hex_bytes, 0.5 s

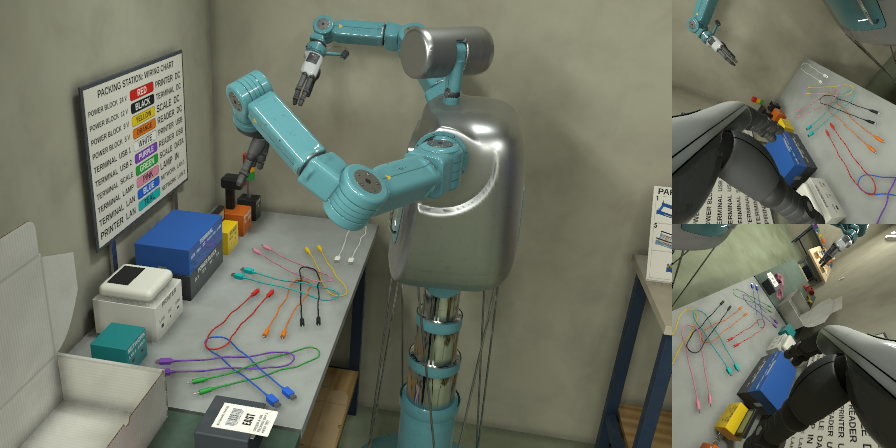R -79 479 2086, -25 97 5, -20 0 -98, 96, tips 15 -12 123, 21 106 124, 4 106 125. L -163 479 1375, -26 97 5, -20 0 -98, 96, tips 15 12 123, 21 -106 124, 4 -106 125. Base. Camera 974, 2 40 92, 100 -4 0

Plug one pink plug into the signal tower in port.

8507F896A8008008000008008008008008008008008008008567FF964800800800000800800800800800800800800800800800800
